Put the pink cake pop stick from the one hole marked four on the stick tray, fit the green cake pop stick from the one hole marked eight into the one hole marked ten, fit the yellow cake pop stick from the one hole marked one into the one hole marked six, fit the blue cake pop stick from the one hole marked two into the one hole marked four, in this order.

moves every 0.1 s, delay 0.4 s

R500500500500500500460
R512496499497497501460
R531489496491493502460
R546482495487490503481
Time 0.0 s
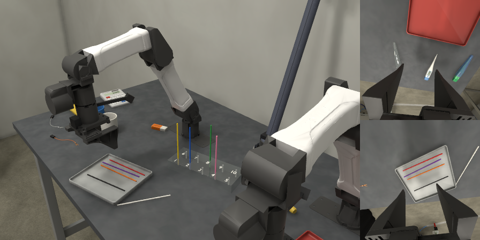C528 R444636474503600501565499424075 L541637362501600501565501424075

R550480494485488504500
R550481495486488504500
R549482496487488504500
R549481496487488505500
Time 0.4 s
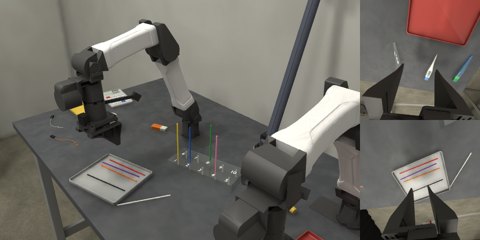C528 R452633473501600494569495428034 L541637362501600501565501424075

R550480496487488506500
R550480495488489506500
R550481494488489506500
R550482493488488506500
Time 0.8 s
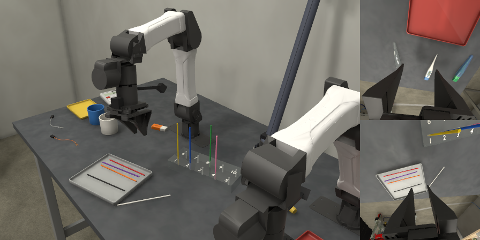C528 R474624470497596473582487445034 L541637362501600501565501424075

R550484493489488507500
R550487491490488508500
R550491491491488508500
R550497489491488508500
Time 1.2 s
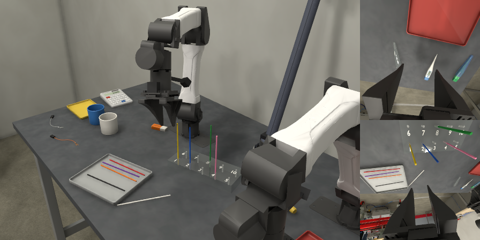C528 R495616467495590456591486462034 L541637362501600501565501424075

R550503486492488508500
R538505488494491507500
R519504493
hold
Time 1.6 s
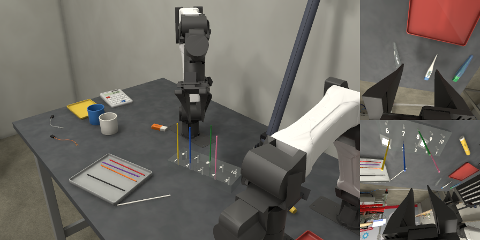C528 R512613463495584446597491477034 L541637362501600501565501424075

hold
hold
hold
hold
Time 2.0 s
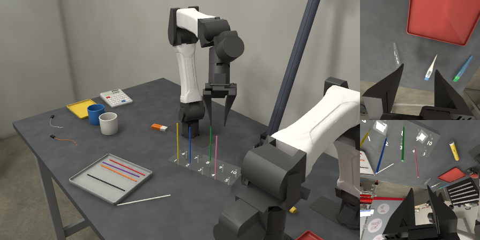C528 R525614460495580440599498488034 L541637362501600501565501424075

R499514498500500500500
R498525497
R498530499
R499523499
R500515499499500499500
R500510499
R500506500
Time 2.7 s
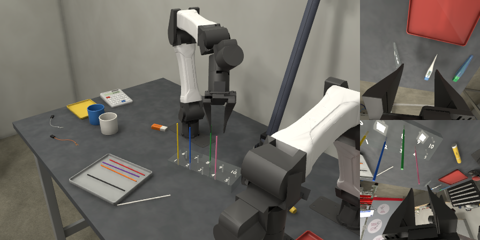C528 R524620459494580440599498488034 L541637362501600501565501424075

hold
hold
hold
hold
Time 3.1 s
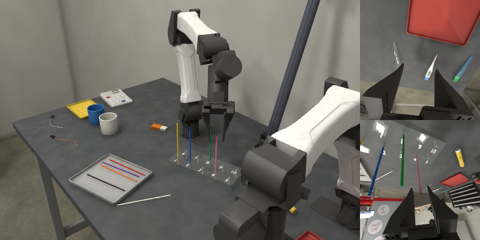C528 R524626459495580440599497488034 L541637362501600501565501424075

hold
hold
R501499499500500499466
hold
R501499499
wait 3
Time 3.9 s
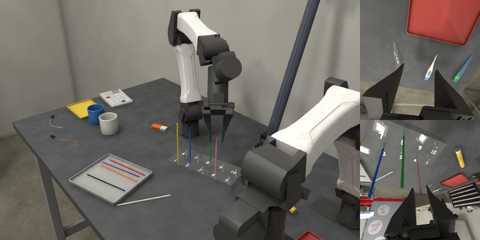C528 R524627459495580440599497487008 L541637362501600501565501424075

hold
R501495499
R501490499
R500485499
R500482499
R501479499
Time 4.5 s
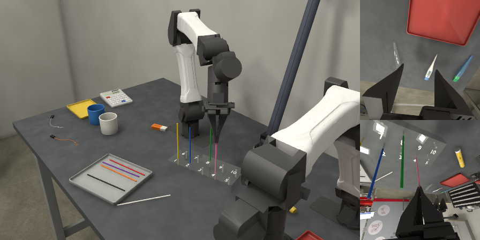C528 R524626459495580440599497487002 L541637362501600501565501424075

R499478499500499500500
R487484497503495503500
R472493497507490506500
R460500498510487509500
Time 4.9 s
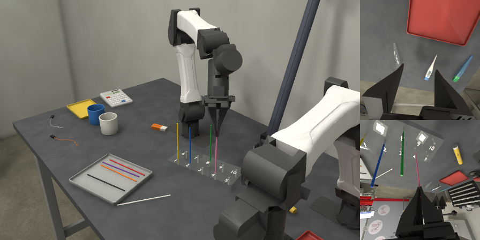C528 R524621459495580440599497487002 L541637362501600501565501424075

R454503501511485510500
R451504503512484510500
R448506505513484509500
R447507506513484509500
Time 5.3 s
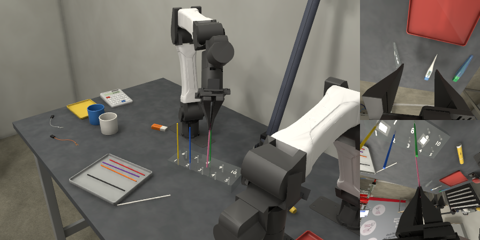C528 R517616458495583445600503496002 L541637362501600501565501424075

R448509508512484509500
R448509509512484510500
R449509510513484510500
R448510510514483510500
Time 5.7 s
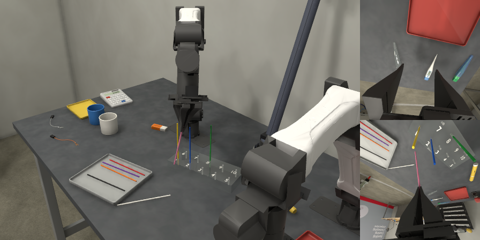C528 R497618459494591458597515519002 L541637362501600501565501424075

R449511510514483510500
R453511508513483510500
R457510507513484509500
R463508505512486509500
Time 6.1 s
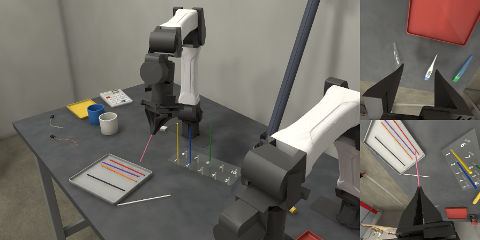C528 R476622463489595472587523543002 L541637362501600501565501424075

R469507503510487508500
R480504501506492505500
R491502500503497502500
hold
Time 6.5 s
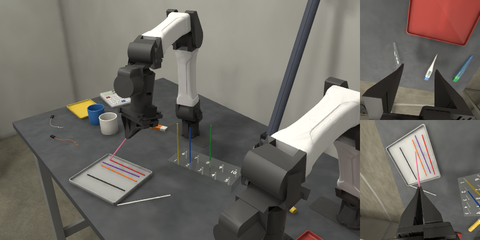C528 R458626466481597487572523566002 L541637362501600501565501424075

hold
hold
hold
hold
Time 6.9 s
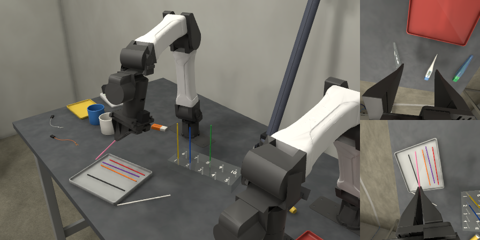C528 R452628467477597492563521574002 L541637362501600501565501424075

R496513500499499500509
R494525499499499499500
R501533494
R510530487
R513530485
R513532486500500499509
R511536487
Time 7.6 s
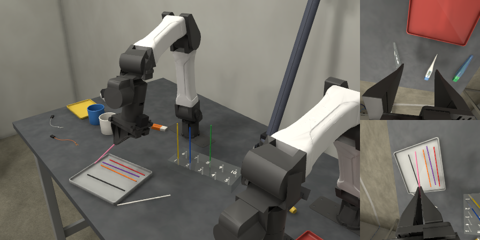C528 R451633467477597491563521574003 L541637362501600501565501424075

R509536489
R506532491
R503527493
R502521497
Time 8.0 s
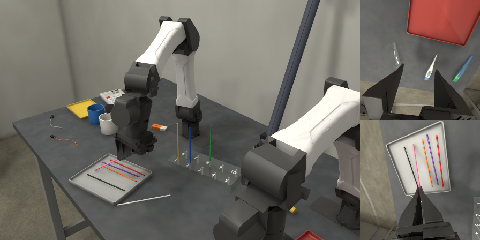C528 R455643461476597490563523574004 L541637362501600501565501424075

R502516500
R502512501
R501509502
R501507502
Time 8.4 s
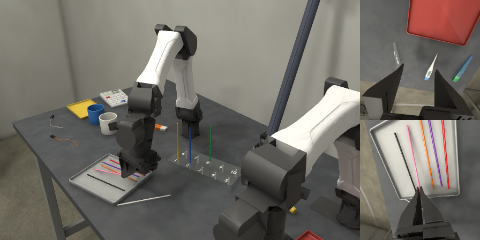C528 R457655457477597490563522575004 L541637362501600501565501424075

R502505502
hold
hold
R502504502501500499510
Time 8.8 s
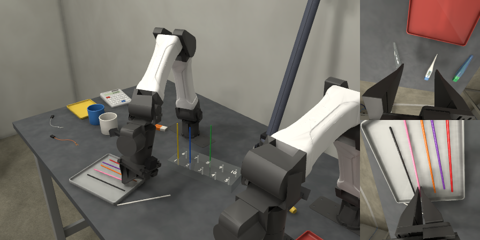C528 R457658456477597490563522574004 L541637362501600501565501424075

R502504502501500499509
hold
hold
hold
